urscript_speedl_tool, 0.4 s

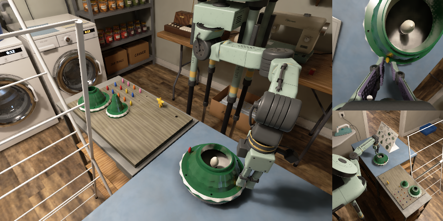R 227 498 306, 0 100 0, 27 0 96, 17. Base. Camera 591, 0 63 77, 100 -1 0

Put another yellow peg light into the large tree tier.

speedl(in_tool([0.108, 0.069, -0.153, 0.01, 0.01, 0.50]), a=5)
rq_move(204)
set_base([0.000, 0.000, 0.000])
